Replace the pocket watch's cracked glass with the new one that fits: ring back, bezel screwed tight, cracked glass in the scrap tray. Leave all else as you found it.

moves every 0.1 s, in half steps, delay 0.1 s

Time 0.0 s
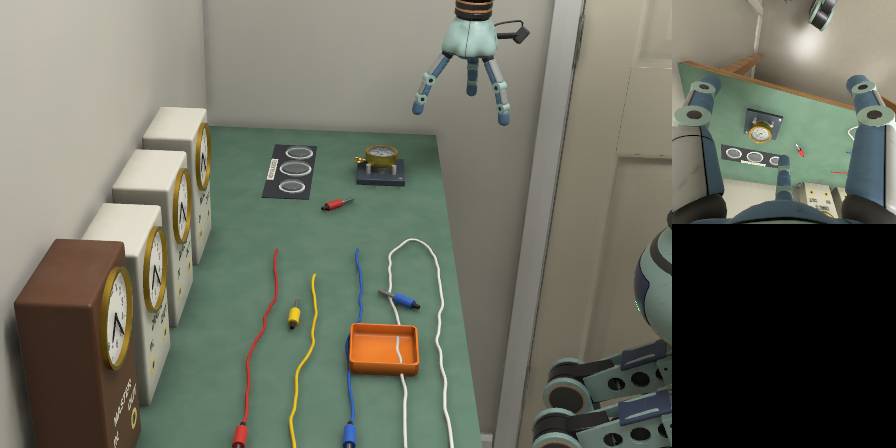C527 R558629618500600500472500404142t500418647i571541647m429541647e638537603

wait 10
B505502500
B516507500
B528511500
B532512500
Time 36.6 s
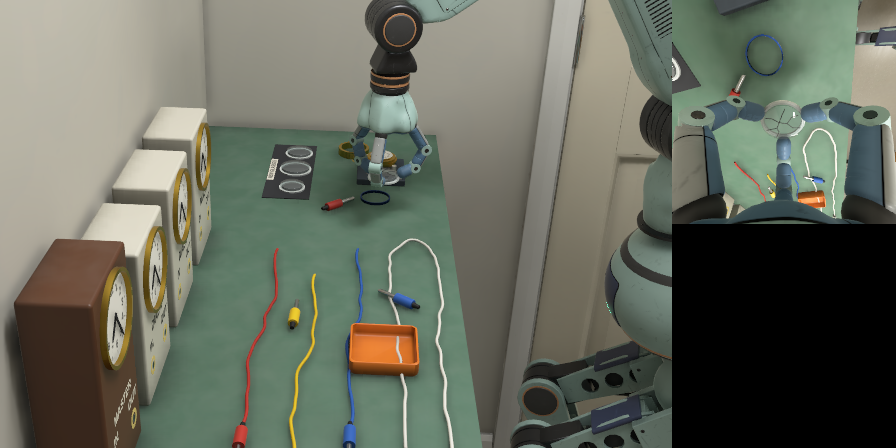C527 R523648578500600500569501427043t500468633i526514632m476513632e598547595

R495502391
R493500392
R492500390
R493500392
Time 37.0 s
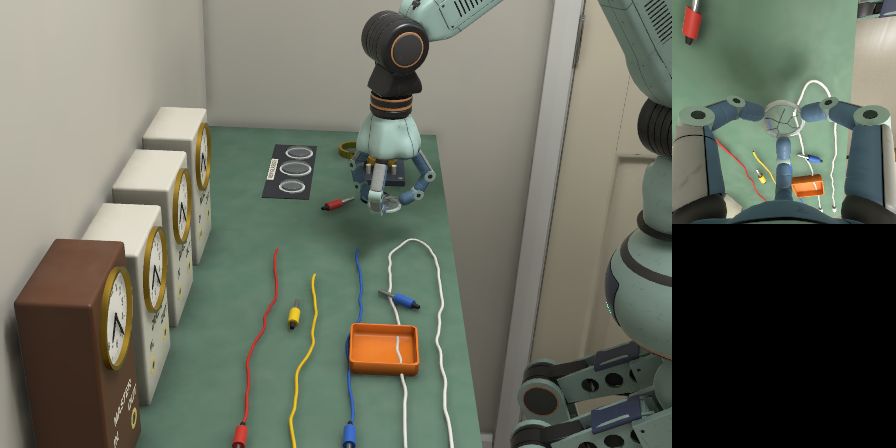C527 R522648554500600501569501427043t500468633i526514632m476513632e593551586

R495500391
R495502391
R493502392
R493500392
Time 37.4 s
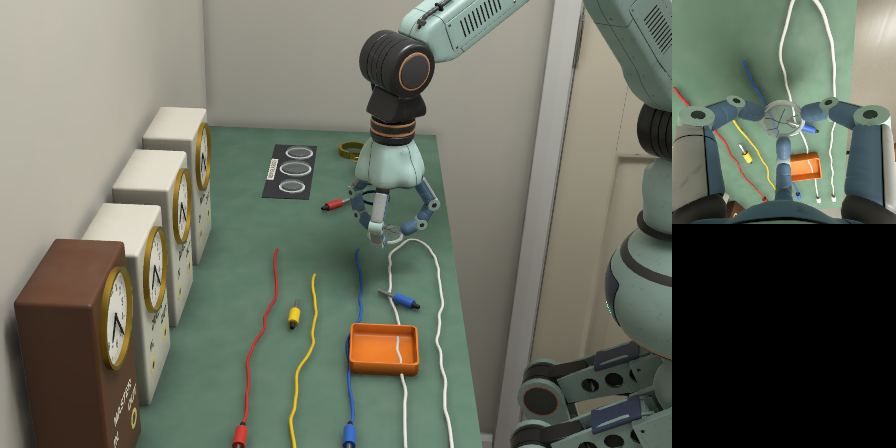C527 R521648530500600500569500427043t500468633i526514632m476513632e588557574

R493500392
R495500391
R494504394
R494514405
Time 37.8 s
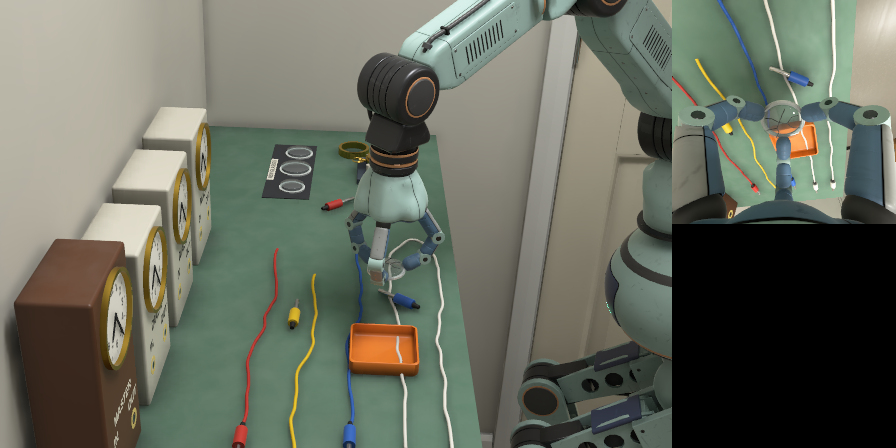C527 R520648506500600500569500427043t500468633i526514632m476513632e583568559

R495526422500502500500
R499530451
R500530478498500501500
R500518496
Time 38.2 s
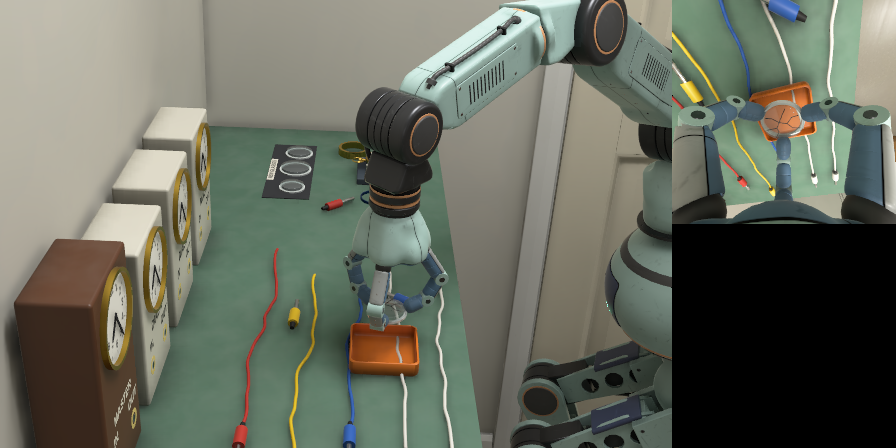C527 R520654491500600501568501427043t500468633i526514632m476513632e581577551

R498506501
hold
R500500500
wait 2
R495502493500502500500
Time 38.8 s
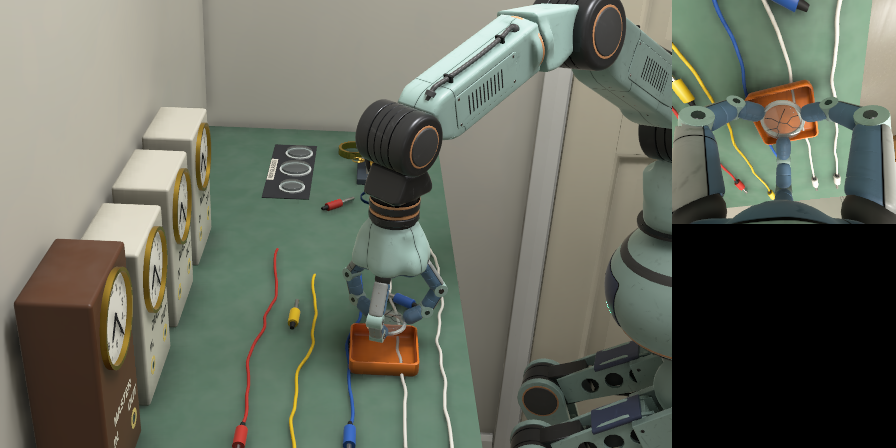C527 R520655491500600500568500427043t500468633i526514632m476513632e581577551

R493504488500504500500
R492510486
R493516490
R496520495
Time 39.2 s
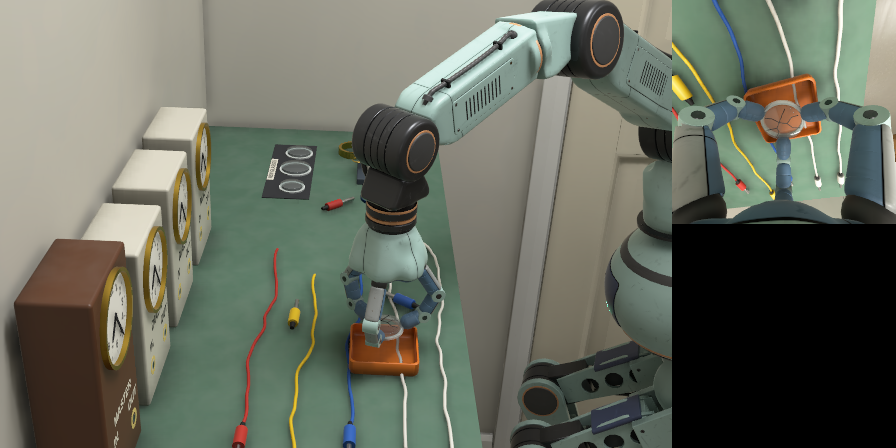C527 R518656489500600500567500426043t500468633i526514632m476513632e580580549

R497522499
R500518500
R500510500m503497499
R500504500
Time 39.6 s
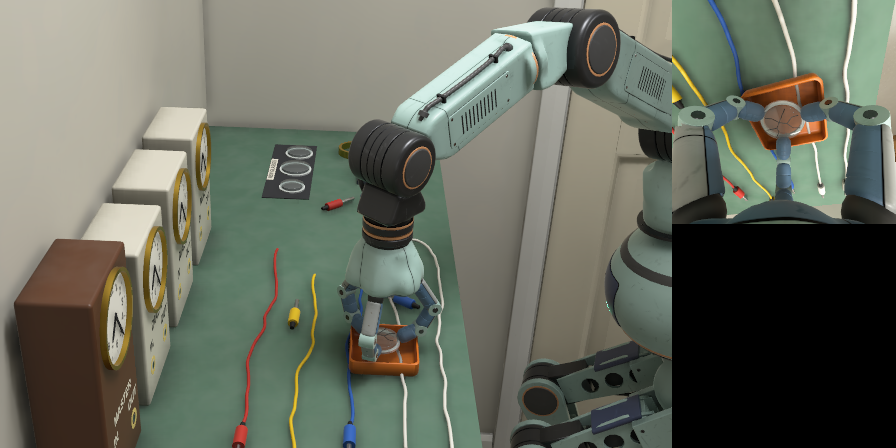C527 R518661488500600500567500426043t500468633i526514632m476513632e579583548

hold
hold
hold
R500498500t500502499i498498499m502499499
R500496500t500499500i499500500m501500500
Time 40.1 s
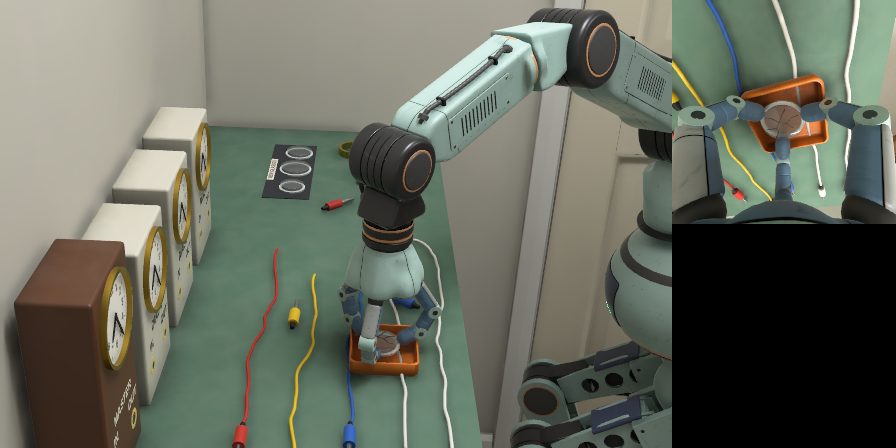C527 R518661488500600500567500426043t500468633i526513632m475513633e579583548

R500494500t500498503i502501500m498501500
R500494500t500497504i503502501m497502500
R500494500
R500492500t500500499i503502502m496503502
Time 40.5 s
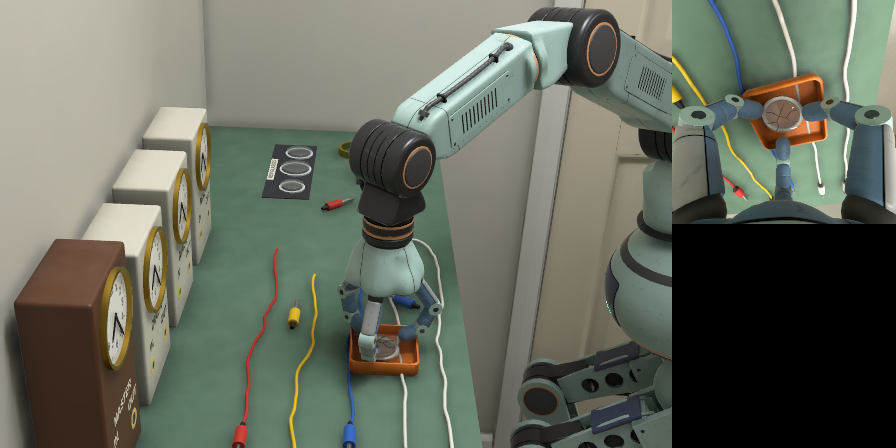C527 R518660488500600500567500426048t500465636i528515633m473514633e579582548

R500488500
R500482500500502500500m498502502
R498468505500504500500i500501501
R497454519500506500500
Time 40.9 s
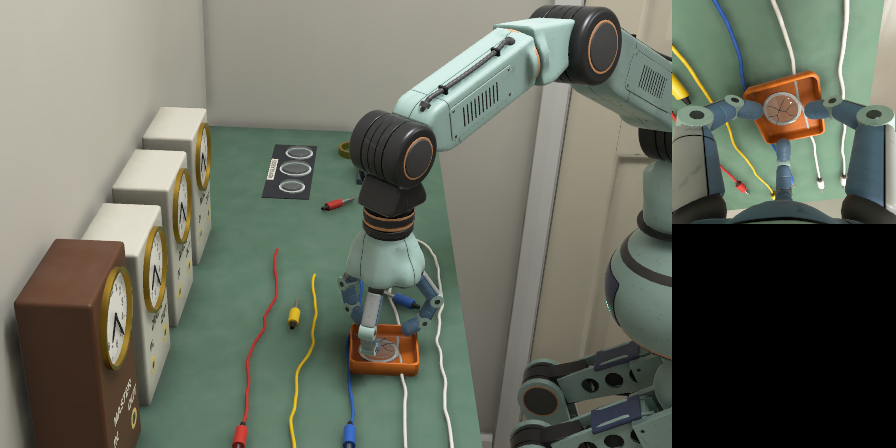C527 R518657488500600500566500425051t500466634i529516634m470516635e579582548

R493458549500508500500
R486468580500508500500
R482482597500508500500
R481494604500508500500
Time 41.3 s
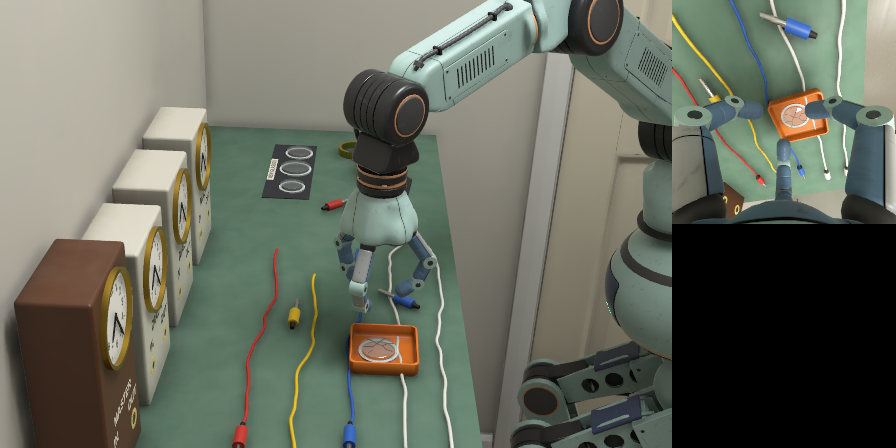C527 R515648504499600500561500421051t500466634i529517635m470517635e581571559

R482500606502508499500
R482500606502508499500
R482500606500510500500
R482500606500510500500
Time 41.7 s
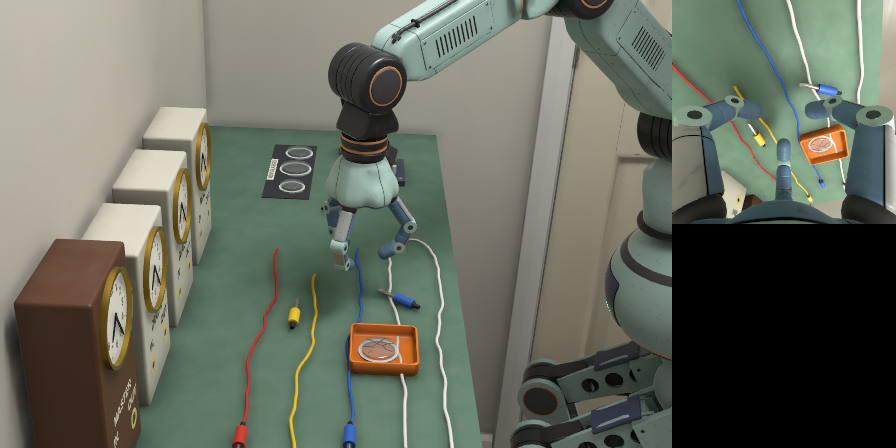C527 R511648524500600500557500418051t500466634i529517635m470517635e581565569

R482498606502508499500
R482498606502508499500
R482500606500508500500
R482500606500508500500
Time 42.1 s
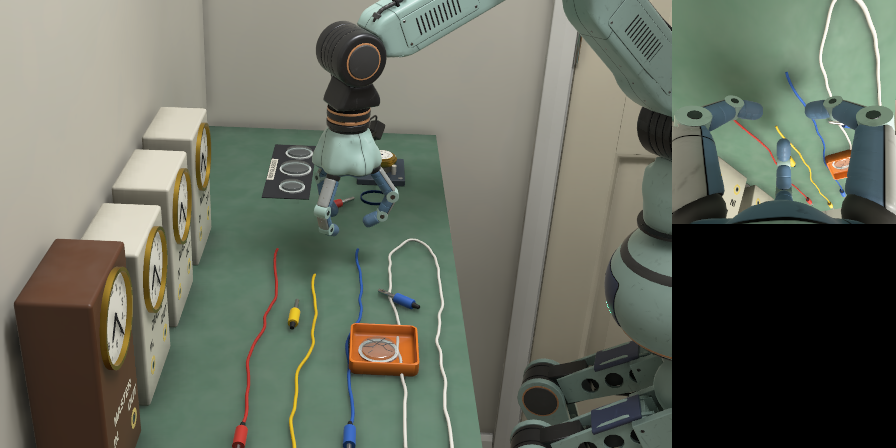C527 R506648551500600499550499413051t500466634i529517635m470517635e582560583

R483500603502508499500
R481500604502508499500
R482500606503508501500
R482500606503508501500
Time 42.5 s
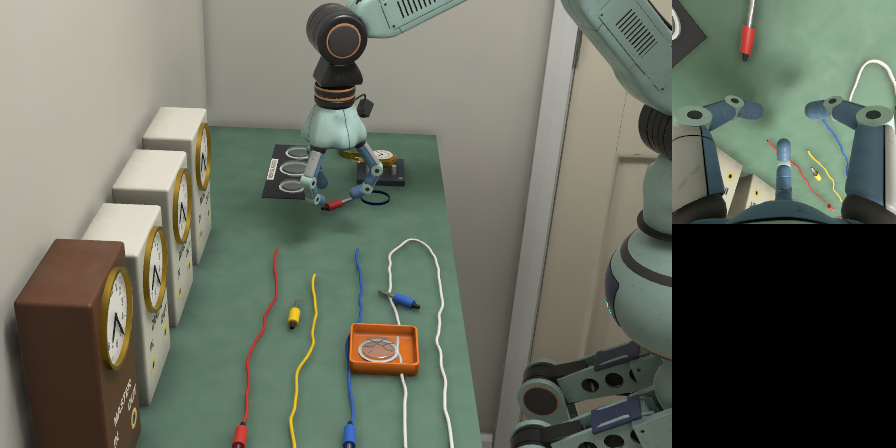C527 R502648574500600500545500411051t500466634i529517635m470517635e582559592

R482500606500508500500
R482500606500508500500
R482500606502508499500
R482500606502508499500
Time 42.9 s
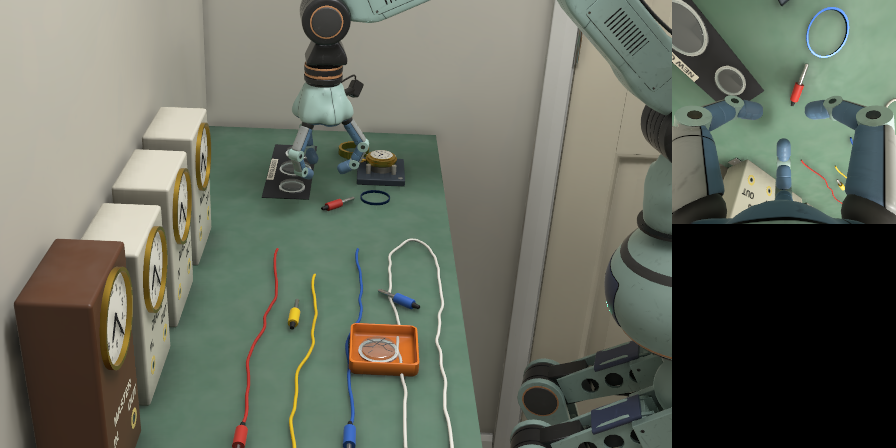C527 R497648597500600500539500408051t500466634i529517635m470517635e580561600

R482500606501508502500
R482500606501510502500
R482500606502510499500
R482502606502508499500
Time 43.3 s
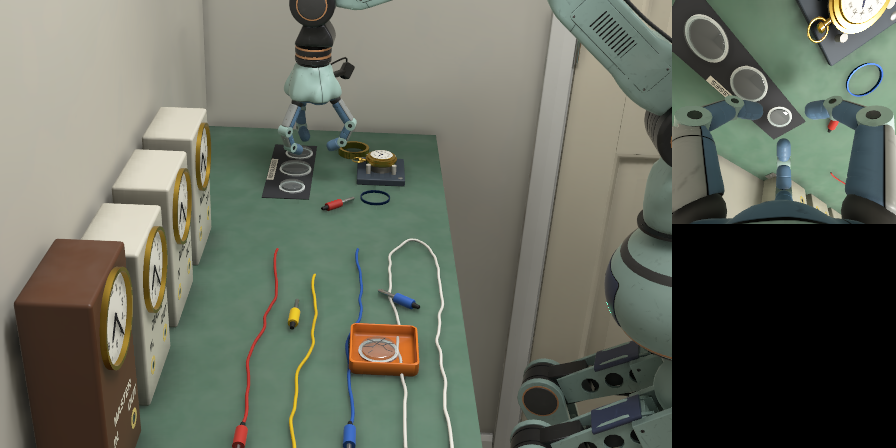C527 R493648620500600500533500405051t500466634i529517635m470517635e576566609

R481504604500508500500
R484510600501508502500
R486534580503508501500
R491554551502508499500
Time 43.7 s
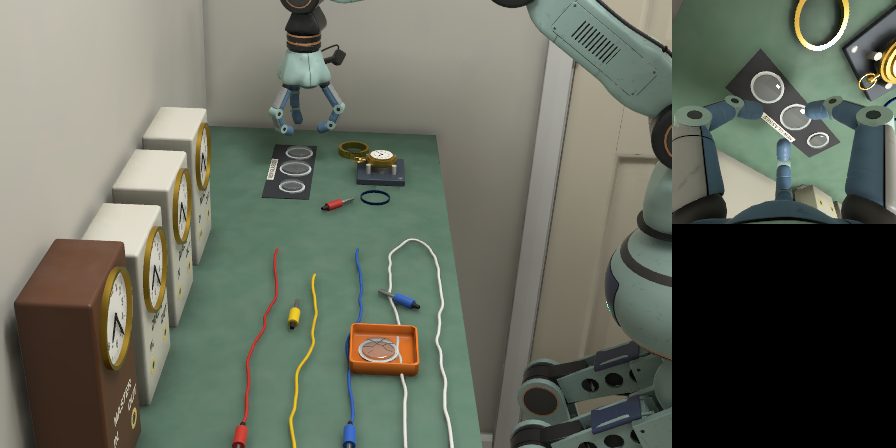C527 R489652641500600500527500404051t500466634i529517635m470517635e571574618

R495552524
R499536507501502502500
R500518500
hold
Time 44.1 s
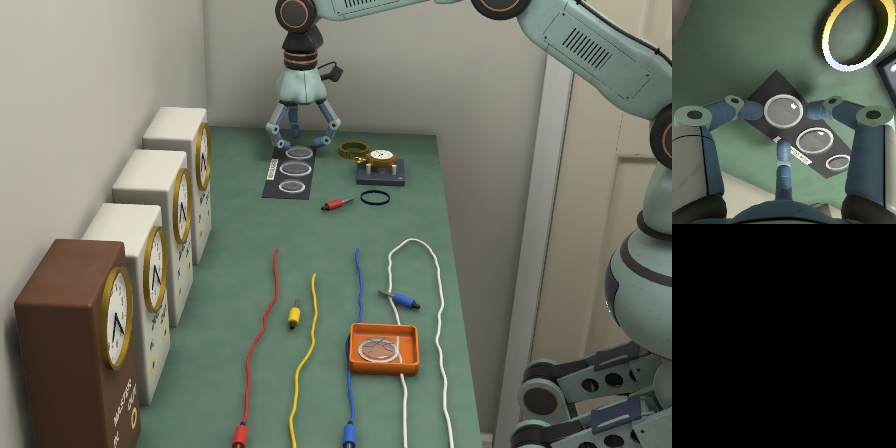C527 R488660645500600500525500403051t500466634i529517635m470517635e569578620

R499502498
R500502500
hold
R500500500
hold
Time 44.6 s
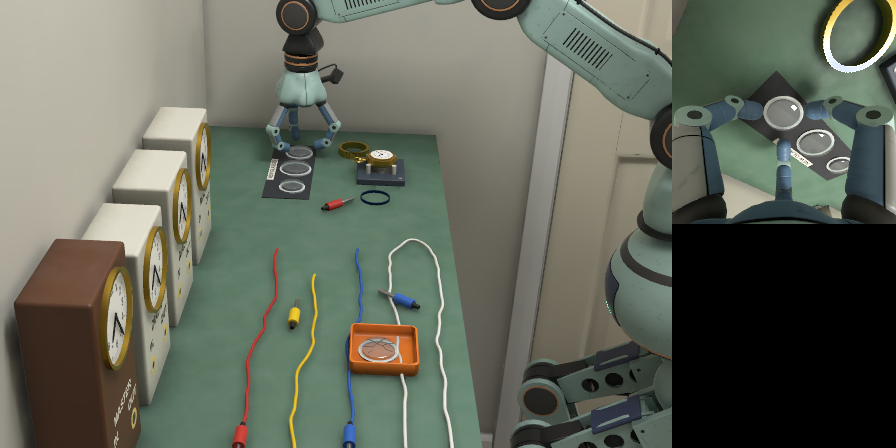C527 R488660644500600500525500403051t500466634i529517635m470517635e569578620

hold
R499502498
R497506499
R497510499
R499510498
R500510500
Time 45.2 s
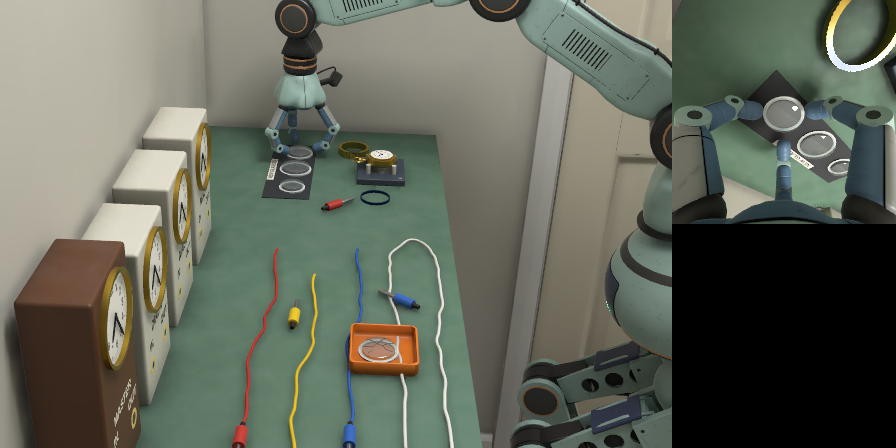C527 R488662644500600500525500403051t500466634i529517635m470517635e569579620

R500512500
R500512500
R500510500
R500500500
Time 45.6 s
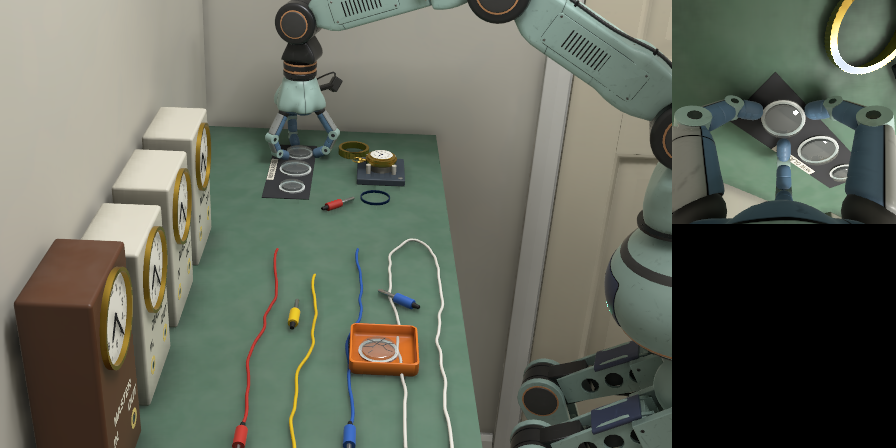C527 R488664644500600500525500403051t500466634i529517635m470517635e568579620

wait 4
Ri501501500
Ri500500499m502500499
R500502500t500505498i496498498m505498498
R500504500
R500504500m504498499
Ri496498499m504497499
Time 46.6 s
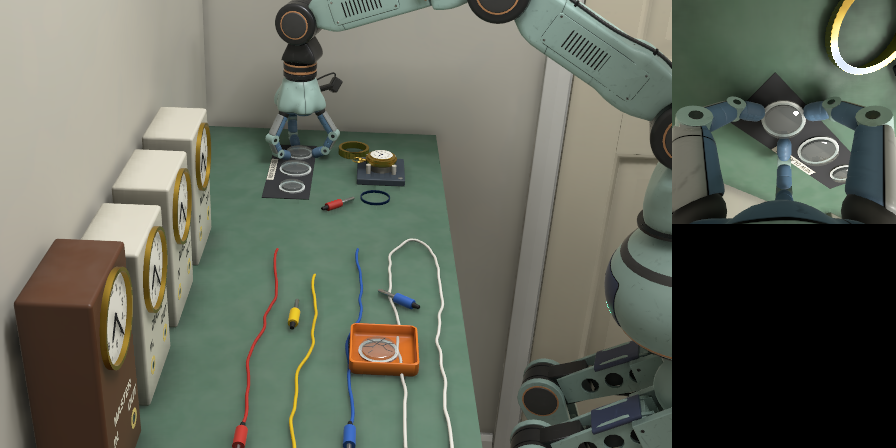C527 R488665644500600500525500403044t500470633i526515633m474515633e568579620

Rt500497502i498499499m502498499
Rt500500501i495497498m505497498
Rt500501500
Rt500503498i495497498m505498498
R500498500
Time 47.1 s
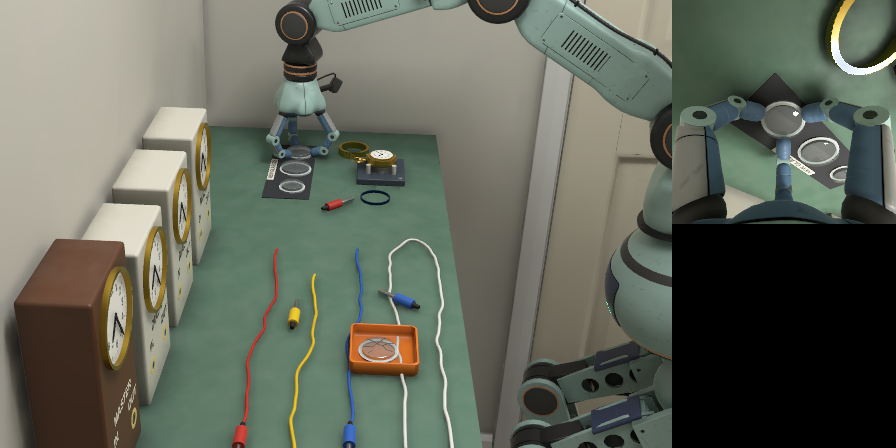C527 R488665644500600500525500403043t500469634i525514633m475514633e568579620

R500492500
R500480500498494501500
R500466500498484501500
R506450498498478501500
